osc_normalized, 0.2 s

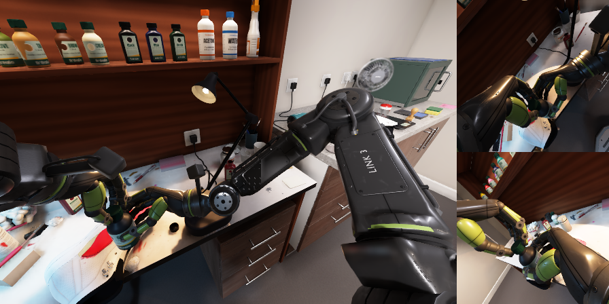R 406 42 203, -17 94 -28, 98 19 3, 40, tips 15 17 124, 20 71 125, 4 73 125, -13 70 122, -28 68 109. L 400 44 252, 0 -1 -100, -93 36 0, 19, tips 9 -30 123, 21 -64 125, 4 -65 126, -13 -57 121, -28 -60 109. Camera 100 -43 528, 74 -41 -54, -48 -88 0

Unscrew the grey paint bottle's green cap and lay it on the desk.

[0.000, 0.000, 0.000, 0.000, 0.000, 0.000, 0.49, 0.000, 0.000, 0.000, 0.000, 0.000, 0.000, 0.000, 0.000, 0.000, 0.000, 0.000, 0.000, 0.000, 0.000, 0.000, 0.004, -0.005, 0.002, 0.004, -0.002, 0.587, 0.92, 0.010, -0.005, -0.005, 0.000, 0.000, 0.000, -0.001, 0.007, -0.003, 0.000, 0.000, 0.000, 0.000, 0.000, 0.000]
